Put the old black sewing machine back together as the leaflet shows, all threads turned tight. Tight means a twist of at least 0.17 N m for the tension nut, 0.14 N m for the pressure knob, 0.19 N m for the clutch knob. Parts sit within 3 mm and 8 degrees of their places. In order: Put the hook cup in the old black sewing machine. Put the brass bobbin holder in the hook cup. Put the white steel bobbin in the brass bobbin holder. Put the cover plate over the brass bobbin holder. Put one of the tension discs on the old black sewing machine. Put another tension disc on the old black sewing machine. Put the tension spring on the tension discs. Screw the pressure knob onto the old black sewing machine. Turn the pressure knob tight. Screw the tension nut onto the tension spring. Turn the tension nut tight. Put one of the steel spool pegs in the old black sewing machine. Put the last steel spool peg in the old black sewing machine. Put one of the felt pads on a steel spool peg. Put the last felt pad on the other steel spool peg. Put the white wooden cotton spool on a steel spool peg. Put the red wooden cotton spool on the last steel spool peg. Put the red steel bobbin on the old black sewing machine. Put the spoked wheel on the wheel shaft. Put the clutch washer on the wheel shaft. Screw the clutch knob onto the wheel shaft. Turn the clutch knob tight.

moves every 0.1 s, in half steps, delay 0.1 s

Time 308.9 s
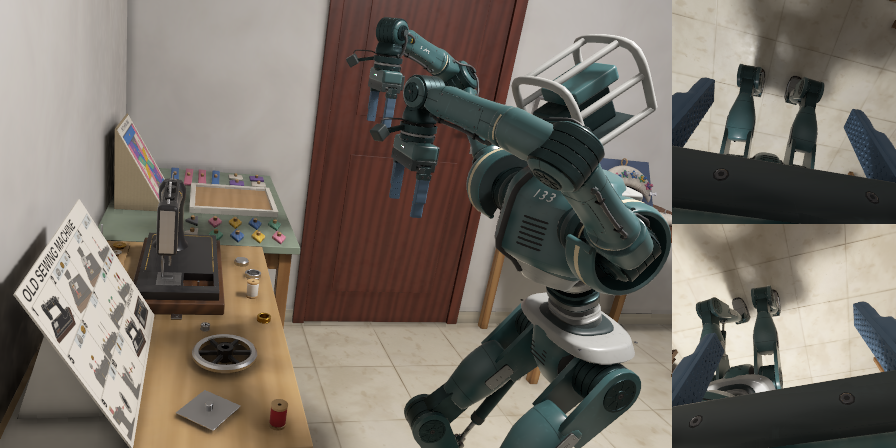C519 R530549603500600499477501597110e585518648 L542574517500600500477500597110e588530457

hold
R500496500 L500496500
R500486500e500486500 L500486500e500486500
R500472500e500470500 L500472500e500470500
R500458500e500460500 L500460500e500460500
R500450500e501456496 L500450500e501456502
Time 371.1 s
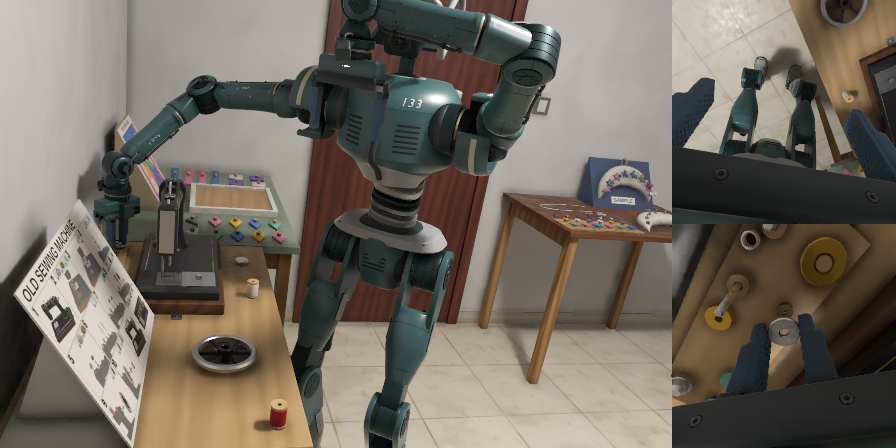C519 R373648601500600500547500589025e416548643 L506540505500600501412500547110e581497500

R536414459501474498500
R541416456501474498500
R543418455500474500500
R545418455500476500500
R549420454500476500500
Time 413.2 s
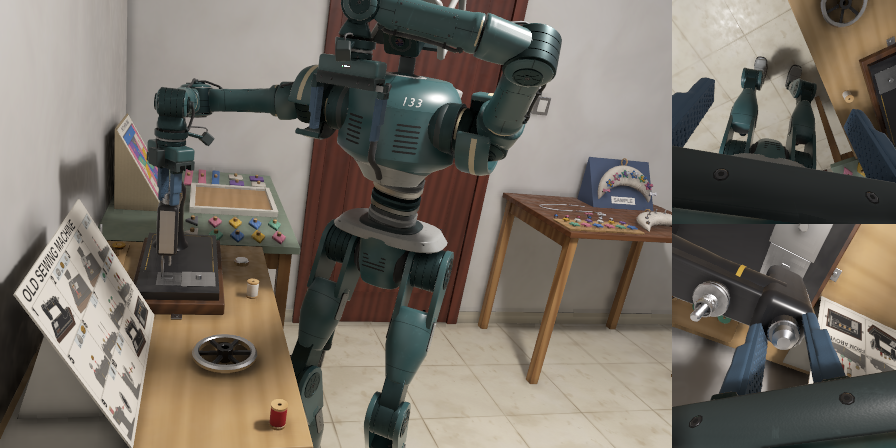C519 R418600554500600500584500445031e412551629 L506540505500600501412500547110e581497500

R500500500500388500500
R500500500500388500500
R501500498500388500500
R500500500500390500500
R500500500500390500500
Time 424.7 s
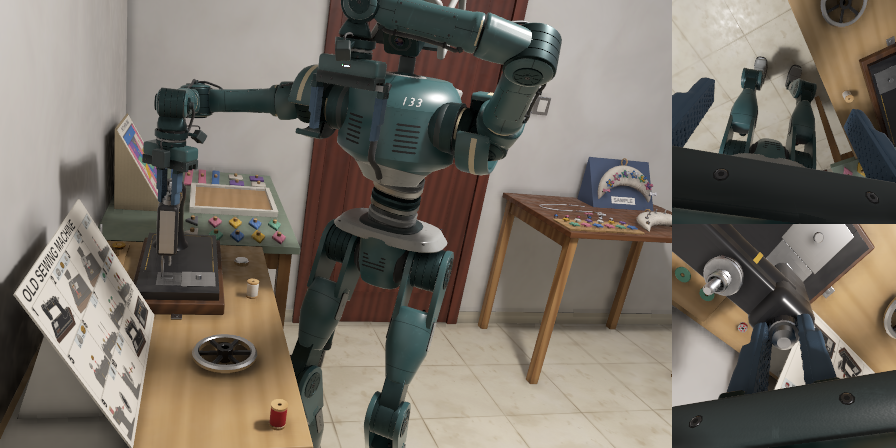C519 R418600554500600500591500459023e413552629 L506540505500600500412500547110e581497500

R500500500500608500500
R500500500500610500500
R500500500500602500500
R500500500500564500500
hold
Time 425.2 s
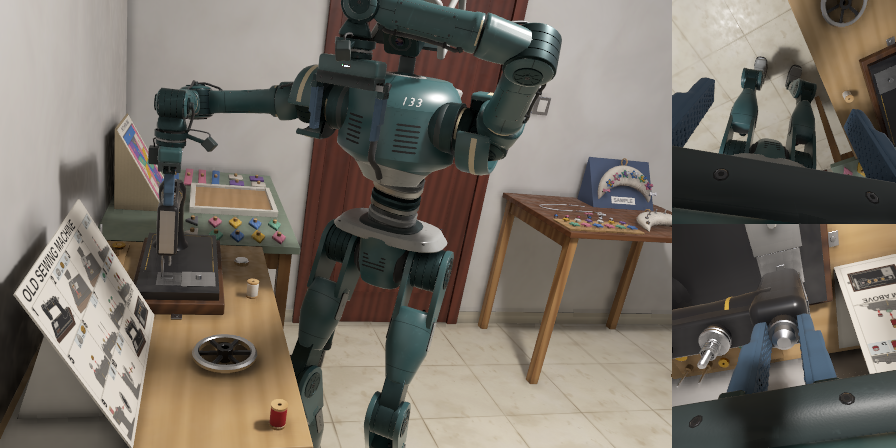C519 R418601554500600500519500402023e413553629 L506540505500600500412500547110e581497500

R500500500500504500500
hold
hold
R500500500500516500500
R500500500500534500500
R500500500500540500500
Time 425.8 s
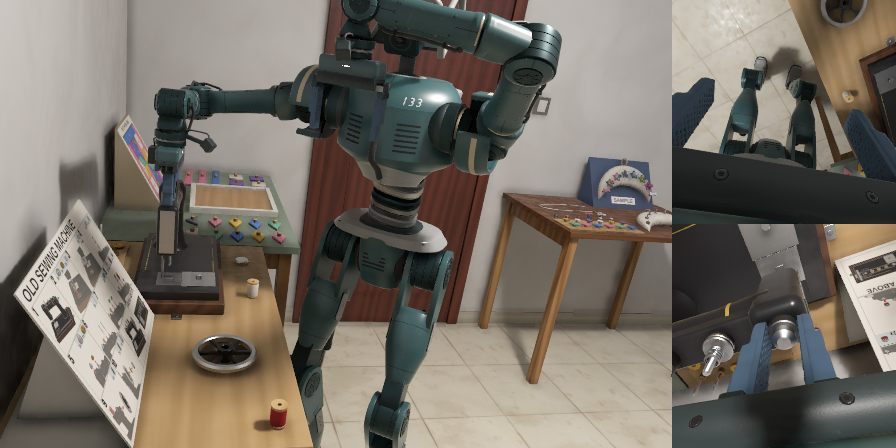C519 R418601554500600500510500401023e413553629 L506540505500600501412500547110e581497500

R500500500500540500500
R500500500500540500500
R500500500500540500500
R500500500500540500500
R500500500500540500500
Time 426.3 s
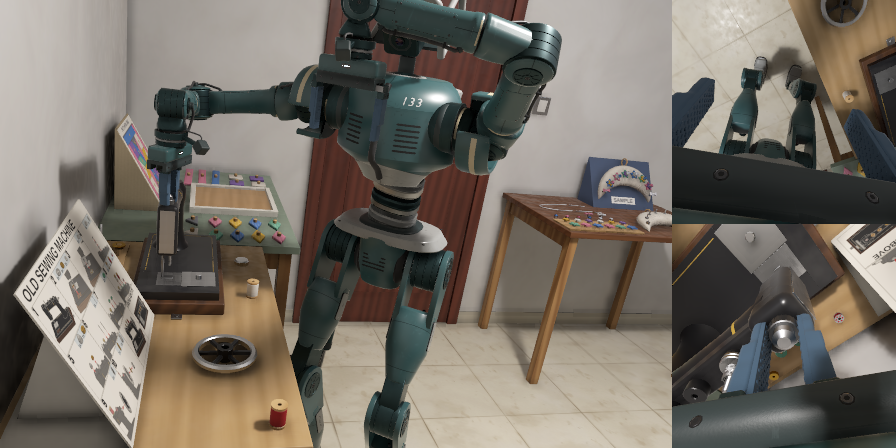C519 R418601554500600500473500404023e413553629 L506540505500600501412500547110e581497500

R500500500500542500500e499494504
R500500500500540500500
R500500500500530500500
R500500500500520500500
R500500500500498500500
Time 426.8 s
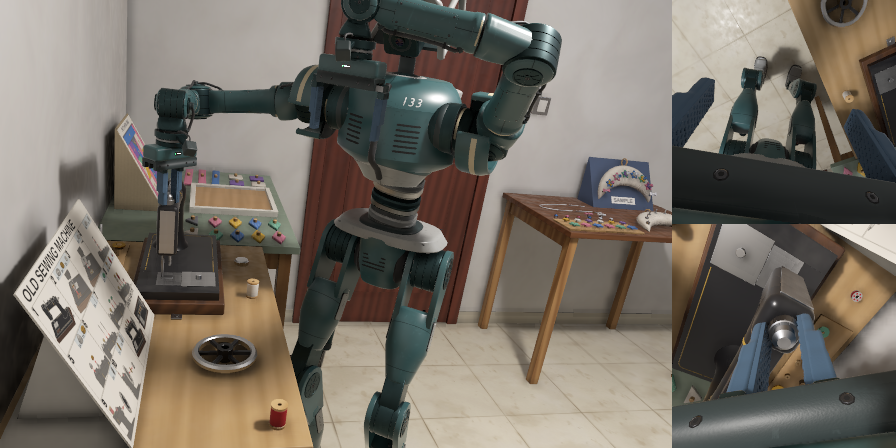C519 R418601554500600500442500419023e413553629 L506540505500600501412500547110e581497500

hold
hold
hold
hold
R500500500500498500510
R500500500500498500507
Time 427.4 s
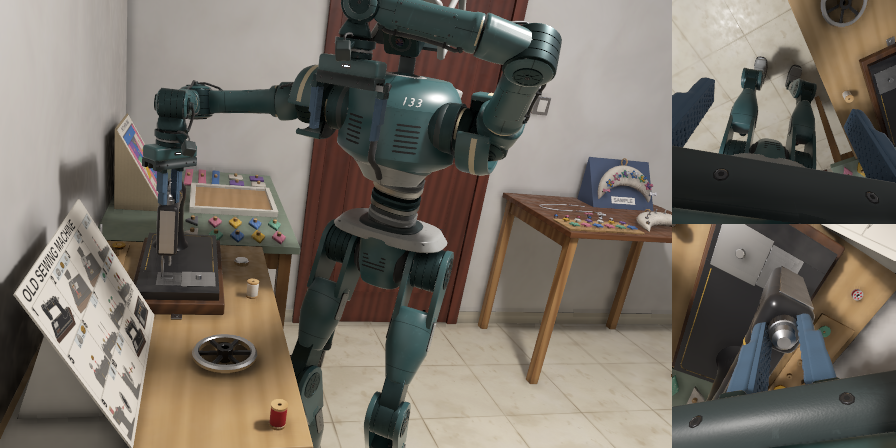C519 R418601554500600500442500419023e413553629 L506540505500600500412500547110e581497500

hold
hold
R500500500500494500500
R500500500500458500500
R500500500500416500500
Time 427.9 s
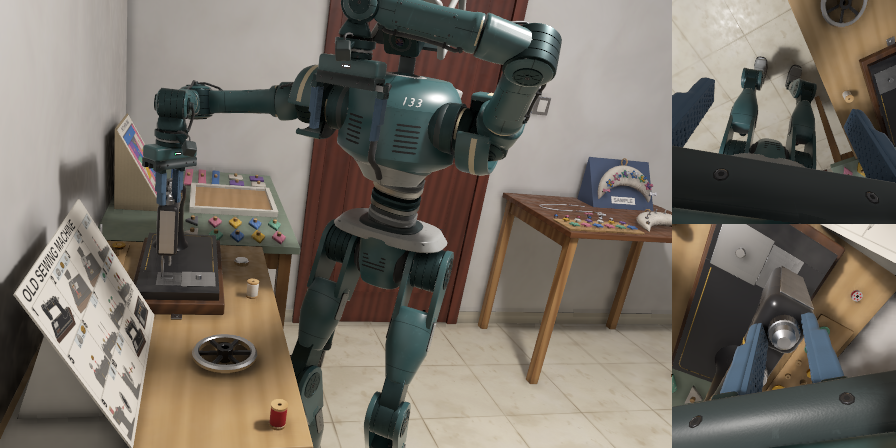C519 R418601554500600500444500417030e413553629 L506540505500600501412500547110e581497500

R500500500500394500500
R500500500500390500500
R500500500500388500500
R500500500500388500500
R500500500500388500500
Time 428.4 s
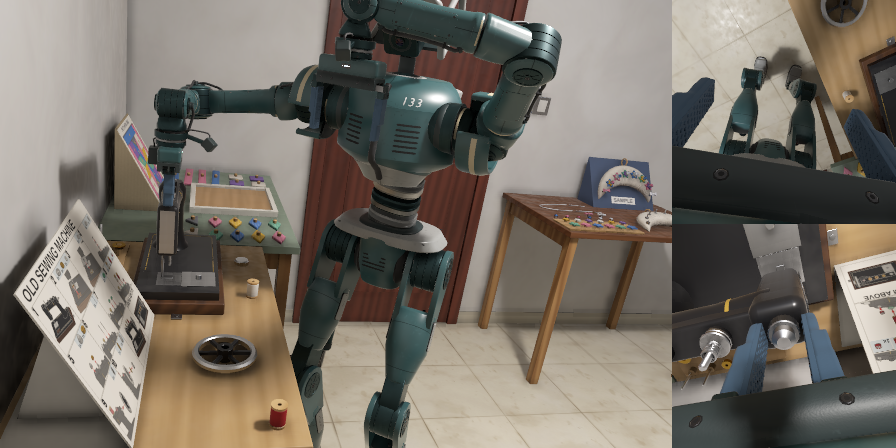C519 R418601554500600500532500405030e413553629 L506540505500600501412500547110e581497500

R500500500500388500500
R500500500500388500500
R500500500500390500500
R500500500500388500500
R500500500500388500500
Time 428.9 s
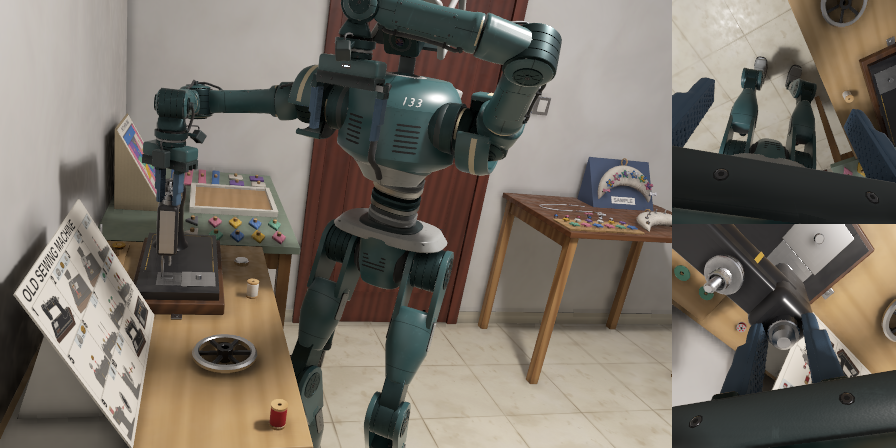C519 R418601554500600500598500480030e413552629 L506540505500600501412500547110e581497500

R500500500500390500500e499490498
R500498500500394500500
R498484499500430500500
R495470503502470501500
R479468508501486502500
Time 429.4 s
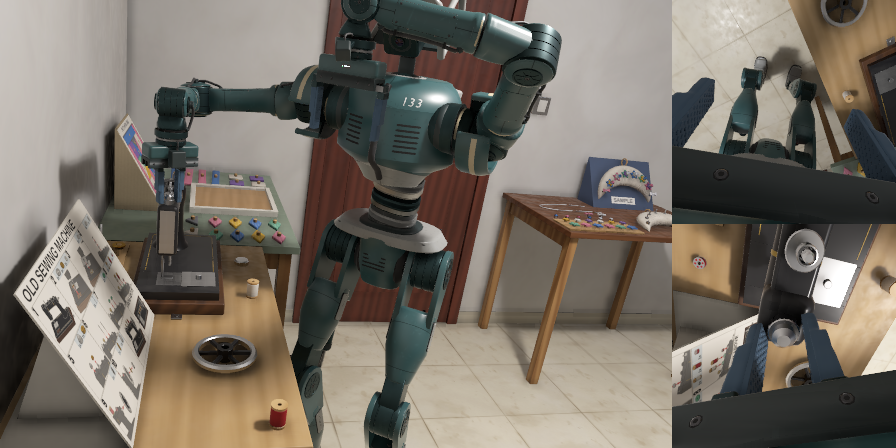C519 R418599554500600500575500566030e412551629 L506540505500600501412500547110e581497500

R460480515503482505500
R437506523503476505500
R423530527503474505503
R423552533502474507500
R430562539502474507500
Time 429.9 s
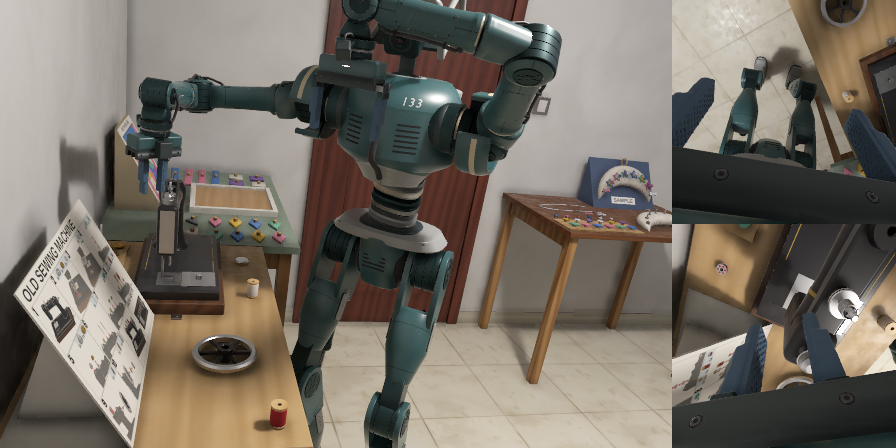C519 R405598558496600502561501579033e413549633 L506540505500600500412500547110e581497500

R437568543504474507500
R440570545504476507500
R440572545502476507500
R440572545502476507503
R442574545502476507500
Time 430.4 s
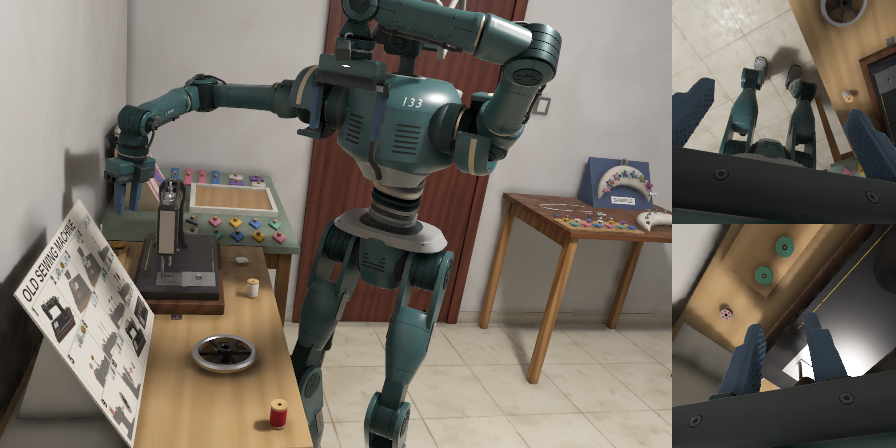C519 R387616570490599503541502591033e415548640 L506540505500600501412500547110e581497500

R445572544502476507500
R443574543503476505500
R445574542503476505500
R450572541502476507500
R453566538502476507500
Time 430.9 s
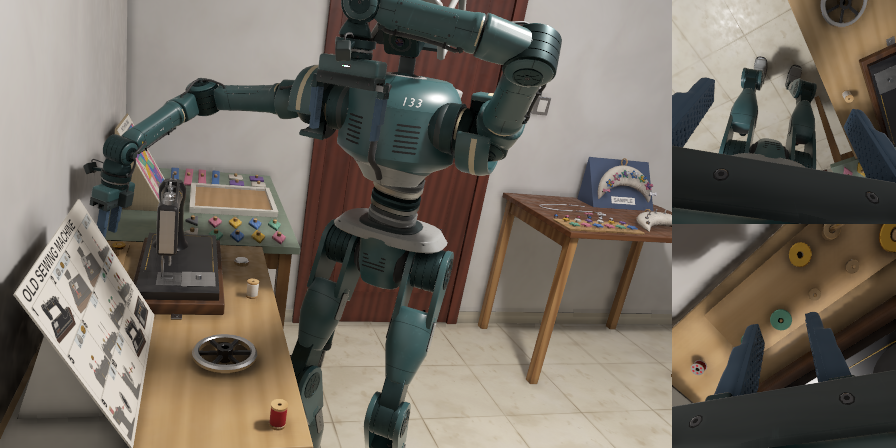C519 R372637582485599502519501598036e415551640 L506540505500600501412500547110e581497500

R461556532503478505500
R470542522501484504500
R481530515501492504500
R489520509
R494514505500500500500
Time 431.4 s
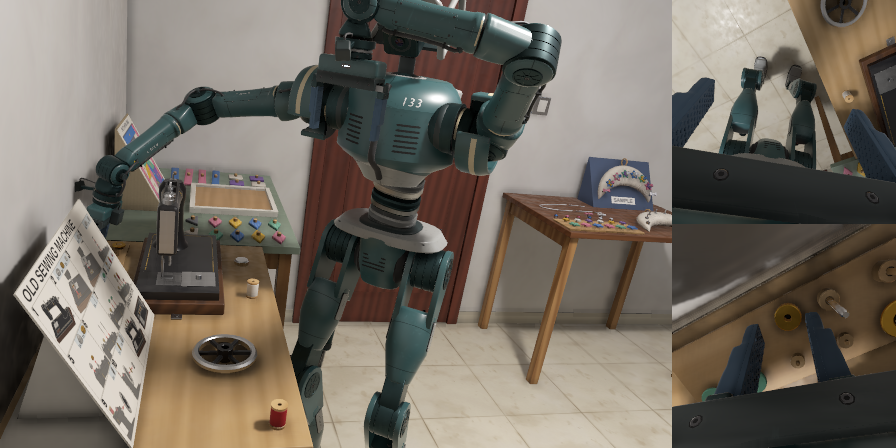C519 R363651590480598501502500600036e415556638 L506540505500600501412500547110e581497500

R498508501
hold
R500500500
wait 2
R500512500
R502524499
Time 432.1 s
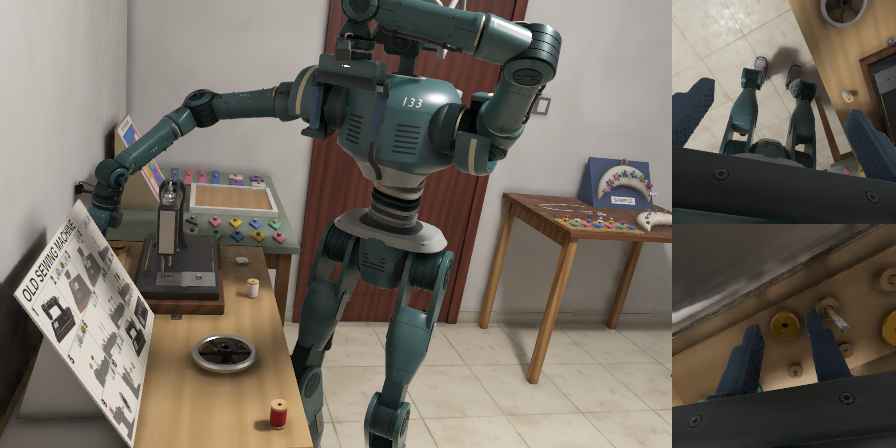C519 R362653590480598501502500600036e415557637 L506540505500600501412500547110e581497500

R502524499
R500518500
hold
hold
hold
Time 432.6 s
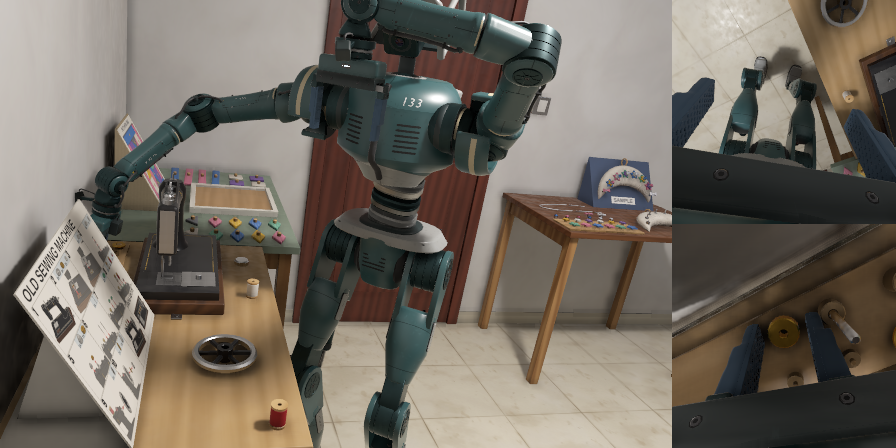C519 R362658590480598501502500600036e415560635 L506540505500600501412500547110e581497500

R500500500500500500476
hold
hold
hold
hold
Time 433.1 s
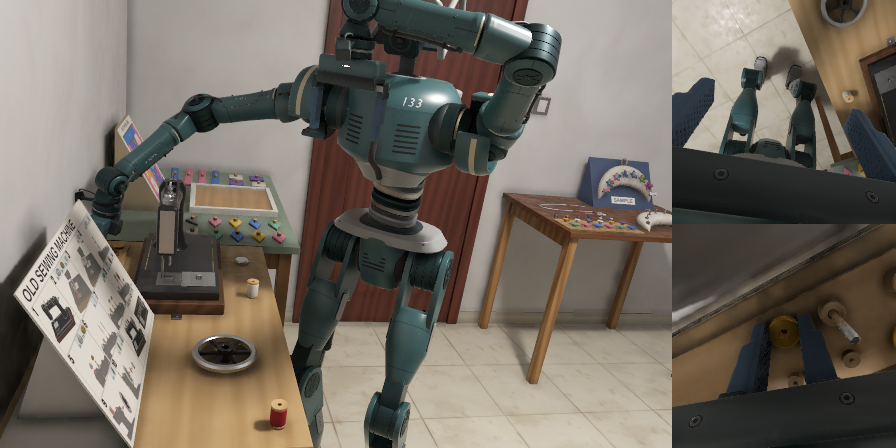C519 R362658590480598501502500600024e415560635 L506540505500600501412500547110e581497500

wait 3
R502480499500498500500
R506454494500496500500
R513428485500494500500
R524414476500492500500
R530408469500492500500
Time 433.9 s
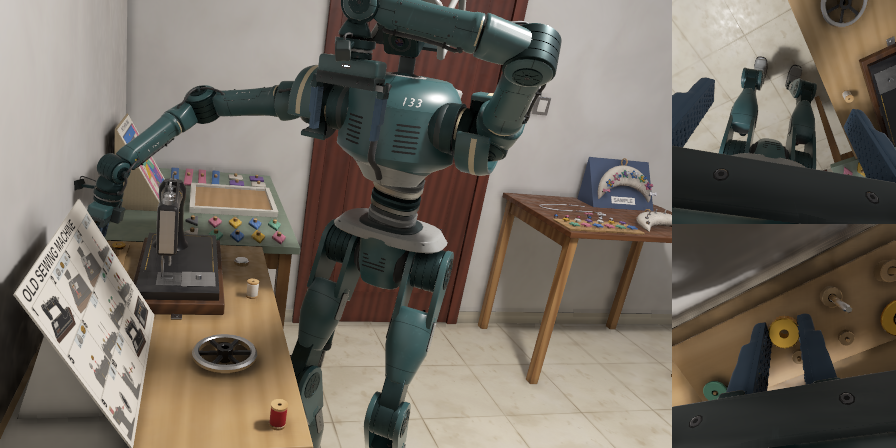C519 R364646588480598500498500600024e415555639 L506540505500600501412500547110e581497500

R536406465500492500500
R542408465501492498500
R546410466501492498500
R554414468500492500500
R563420471500492500500
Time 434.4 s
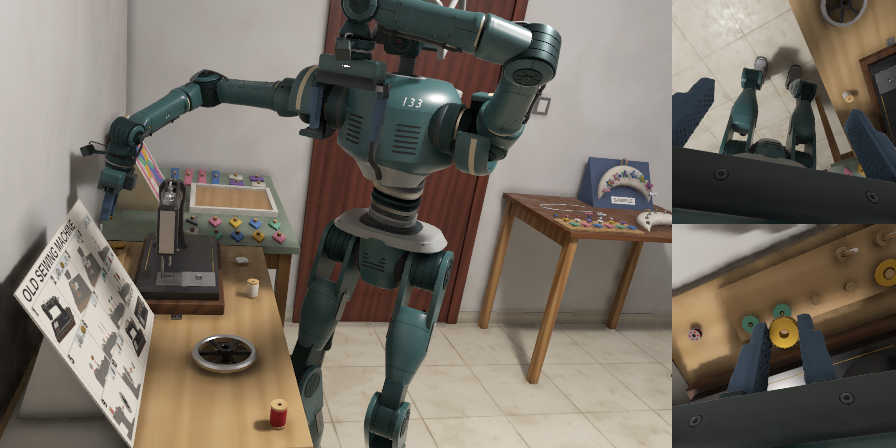C519 R375621579479598498491500600024e416545645 L506540505500600501412500547110e581497500

R569424473501492498500
R569426473501492498500
R573428474500492500500
R574428476500492500500
R575432479501492498500
